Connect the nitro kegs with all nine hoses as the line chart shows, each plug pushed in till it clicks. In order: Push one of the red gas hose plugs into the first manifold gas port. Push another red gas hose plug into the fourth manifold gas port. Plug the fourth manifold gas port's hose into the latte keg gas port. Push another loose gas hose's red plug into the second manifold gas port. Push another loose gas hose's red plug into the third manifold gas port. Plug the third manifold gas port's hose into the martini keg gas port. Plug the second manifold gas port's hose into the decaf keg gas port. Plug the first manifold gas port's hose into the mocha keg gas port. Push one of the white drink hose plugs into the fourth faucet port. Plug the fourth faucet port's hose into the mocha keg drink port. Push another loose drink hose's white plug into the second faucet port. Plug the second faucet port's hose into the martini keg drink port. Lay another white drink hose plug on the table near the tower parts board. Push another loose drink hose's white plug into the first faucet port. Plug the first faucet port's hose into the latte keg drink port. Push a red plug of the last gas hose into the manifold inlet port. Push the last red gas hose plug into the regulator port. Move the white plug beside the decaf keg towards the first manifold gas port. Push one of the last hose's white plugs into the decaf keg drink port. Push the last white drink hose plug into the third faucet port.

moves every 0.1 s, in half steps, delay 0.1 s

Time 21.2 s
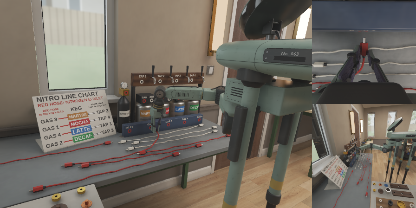C514 R502620552493599512586500550019e596557528

hold
R495498504501496502500
R492498509501494502500
R490500510
R492500509
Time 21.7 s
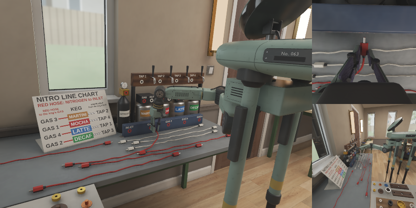C514 R501620553492599513585500552019e595557528

R494500509
R496500511
R496500508
R496500505
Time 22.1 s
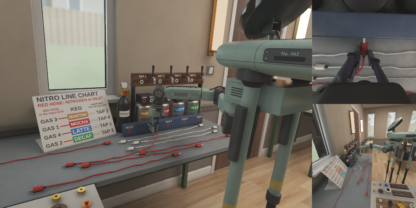C514 R500620555492599512585500552019e593557529

R498500504
hold
hold
R496500508503500500500
R494500512
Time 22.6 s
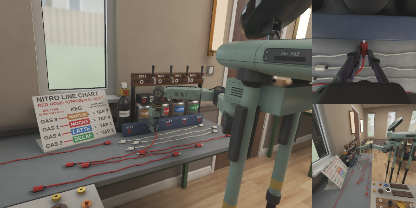C514 R500620555492599512585500552019e593558529

R492500516504500502500
R490502517
R488502521505500504500
R488502524
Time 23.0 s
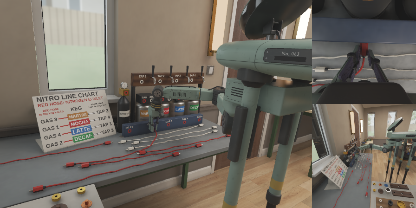C514 R499620556493599513585500553019e592558529

R487502522
R488502521
hold
hold
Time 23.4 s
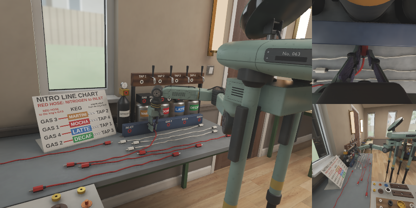C514 R498620557493599512585499553019e590558529

R493502515
R496500508502502503500
R500500503501502502500e504494499
R502498499e504492499
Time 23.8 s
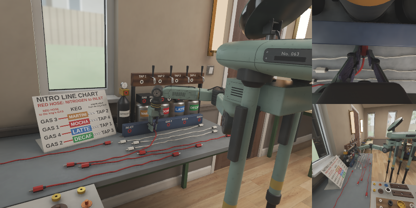C514 R498620557493599512585500553019e591558529

R502498499500500500500e500496500
Re500498500
hold
hold
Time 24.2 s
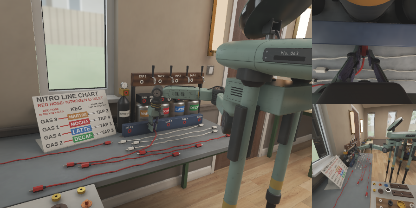C514 R498620557493599512585500553019e591557529

R500500500500500500510
R500496500
R502484496
R507470490
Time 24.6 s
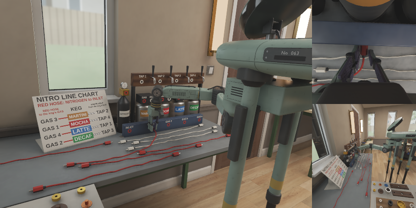C514 R498619557493599512585500553028e591557529

R523456468500502500500
R544452452500508500500e549468489
R575464464500520500500e576470481
R605482484499534498500e591482475
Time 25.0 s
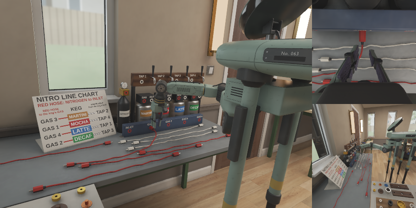C514 R505610550493599513587500549029e597553528

R620492504497544500500e601492468
R625494514497550500500e599492462
R626494519499550498500e592490457
R622494517499548498500e587494453
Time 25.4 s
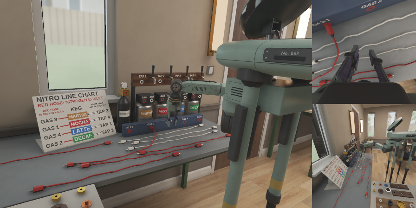C514 R531608551497599514598500519029e618550521

R620494518499548498500e582494449
R620494518500548500500e577492446
R620496518500548500500e568492444
R623496518499550498500e564492442
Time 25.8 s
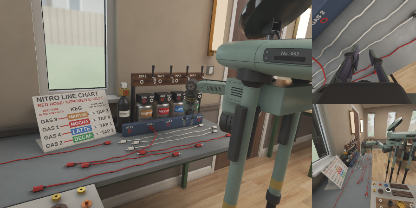C514 R557607555502599514599501483029e636548510

R622494517499548498500e556494444
R619494516499546498500e551496445
R620494518499548498500e547496446
R617494518500548500500e539496449
